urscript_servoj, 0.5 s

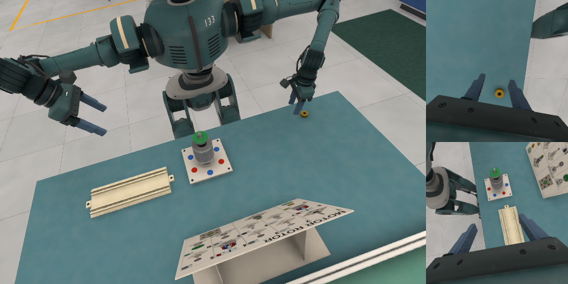R joints 76 88 -50 112 -52 99 -57, 330 -334 1154, 0 51 -86, 100 1 1, 91. L joints 87 91 -105 132 -96 72 -60, 288 329 912, -1 -13 -99, -98 19 -1, 51. Torso joints 423. Base. Camera 863 -107 1591, -61 9 -79, 28 95 -11
servoj([1.3300, 1.5428, -0.8677, 1.9528, -0.9142, 1.7273, -0.9904]) # right
rq_move(45) # right
servoj([1.5207, 1.5876, -1.8365, 2.3079, -1.6759, 1.2626, -1.0423]) # left
rq_move(136) # left
set_torso([0.423])
set_base([0.000, 0.000, 0.0000])

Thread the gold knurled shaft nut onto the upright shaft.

servoj([1.3521, 1.5428, -0.8907, 1.9522, -0.9145, 1.7270, -0.9912]) # right
servoj([1.5472, 1.7040, -1.9795, 2.2188, -1.8446, 1.2259, -1.2618]) # left
